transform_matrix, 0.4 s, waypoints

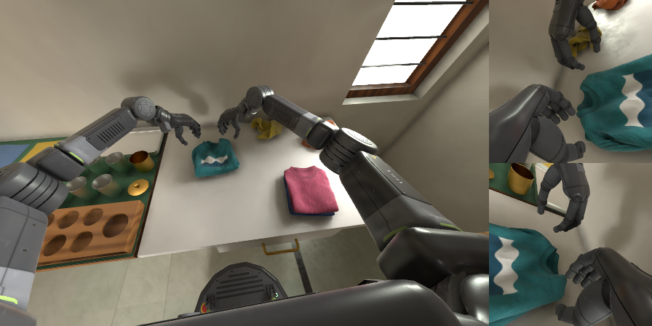R 636 -25 923, 4 6 -100, 55 83 8, 41, tips 15 19 124, 21 75 125, 4 75 125, -13 76 122, -28 78 109. L 626 134 923, 5 -7 -100, -61 79 -8, 42, tips 15 -18 124, 21 -75 125, 4 -75 125, -13 -76 122, -27 -78 109. Base. Head -8 48. Camera 91 -10 1381, 63 -9 -77, -14 -99 1
right matrix: -0.832 0.553 0.043 0.636 0.555 0.830 0.063 -0.025 0.000 0.077 -0.997 0.923; gripper: 0.041; thumb: 0.015 0.019 0.124; index: 0.021 0.075 0.125; middle: 0.004 0.075 0.125; ring: -0.013 0.076 0.122; little: -0.028 0.078 0.109
left matrix: -0.790 -0.611 0.050 0.626 -0.613 0.787 -0.068 0.134 0.002 -0.084 -0.996 0.923; gripper: 0.042; thumb: 0.015 -0.018 0.124; index: 0.021 -0.075 0.125; middle: 0.004 -0.075 0.125; ring: -0.013 -0.076 0.122; little: -0.027 -0.078 0.109
base: 0.000 0.000 0.000
head: -0.140 0.837

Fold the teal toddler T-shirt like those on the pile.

right matrix: -0.966 0.258 0.020 0.609 0.259 0.962 0.083 -0.025 0.002 0.086 -0.996 0.911; gripper: 0.042; ring: -0.012 0.076 0.122
left matrix: -0.947 -0.321 0.025 0.598 -0.322 0.943 -0.080 0.134 0.002 -0.084 -0.996 0.911
